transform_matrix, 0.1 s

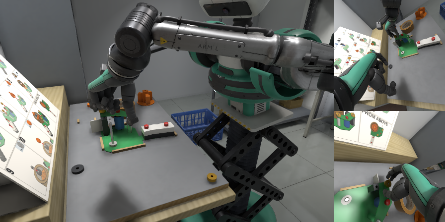R 546 -99 112, 1 0 -100, 77 -63 1, 35, tips 14 22 124, 24 72 125, 7 72 125, -10 41 62, -22 40 55. L 526 199 212, 1 -1 -100, -35 94 -1, 37, tips 15 -11 113, 15 -83 114, 7 -44 74, -10 -40 66, -21 -39 60. Base. Camera 587 643 440, -33 -84 -43, -93 36 -1
right matrix: 0.634 0.774 0.008 0.546 0.774 -0.634 0.000 -0.099 0.005 0.006 -1.000 0.112; gripper: 0.035; thumb: 0.014 0.022 0.124; index: 0.024 0.072 0.125; middle: 0.007 0.072 0.125; ring: -0.010 0.041 0.062; little: -0.022 0.040 0.055
left matrix: -0.936 -0.353 0.007 0.526 -0.353 0.936 -0.009 0.199 -0.003 -0.011 -1.000 0.212; gripper: 0.037; thumb: 0.015 -0.011 0.113; index: 0.015 -0.083 0.114; middle: 0.007 -0.044 0.074; ring: -0.010 -0.040 0.066; little: -0.021 -0.039 0.060
base: 0.000 0.000 0.000

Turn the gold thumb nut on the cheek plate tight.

right matrix: 0.196 0.981 0.007 0.545 0.980 -0.196 0.012 -0.100 0.013 0.004 -1.000 0.113; gripper: 0.036; thumb: 0.015 0.021 0.124; ring: -0.010 0.041 0.064; little: -0.022 0.040 0.057
left matrix: -0.936 -0.353 0.007 0.526 -0.353 0.935 -0.009 0.199 -0.003 -0.010 -1.000 0.212; thumb: 0.014 -0.011 0.113; middle: 0.007 -0.044 0.075; ring: -0.010 -0.040 0.065; little: -0.021 -0.039 0.059
